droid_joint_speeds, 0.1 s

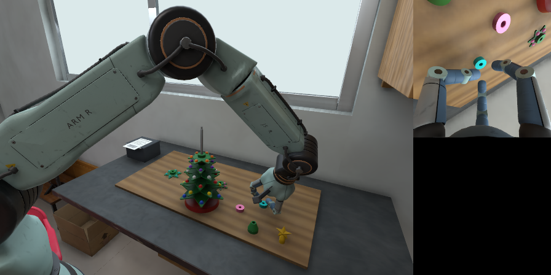R joints 34 43 87 48 50 -115, 538 -223 50, 34 39 -86, 57 64 51, 30, tips 0 -12 132, 25 14 146, -25 14 146. Torso joints 278. Base. Camera -35 -435 482, 73 58 -36, 62 -78 0

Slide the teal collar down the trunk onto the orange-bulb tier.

[0.00, 0.14, -0.02, 0.08, -0.08, -0.12, 0.79, 0.000, 0.000, 0.000, 0.000, 0.000, 0.000, 0.000, 0.000, 0.000, 0.000, 0.000, 0.000, 0.00]
